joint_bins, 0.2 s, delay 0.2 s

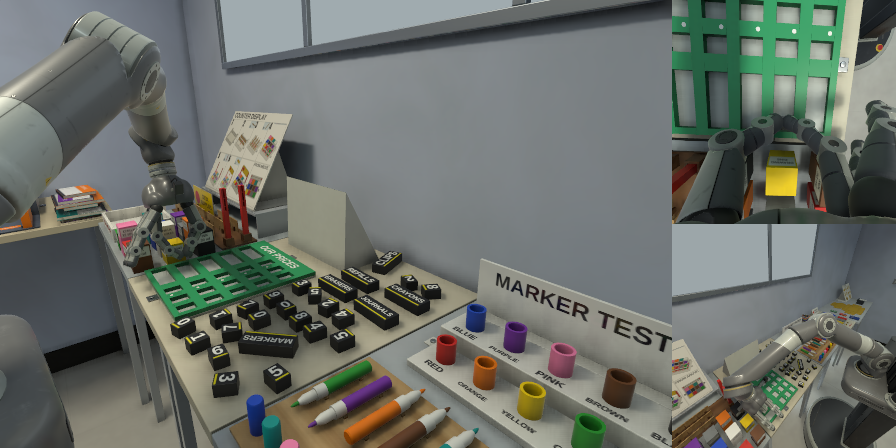R joints -33 57 36 66 -68 100 -134, 479 465 907, -4 -29 -96, -99 13 0, 0, tips 0 -13 175, 30 111 168, 0 7 178, -30 111 168. Torso joints 728. Base. Camera 152 -437 1253, 64 70 -32, 73 -68 -3

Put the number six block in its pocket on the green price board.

139 119 135 147 131 119 136 39 128 116 129 128 136 122 128 143 129 128 136 122 128 128 128 128
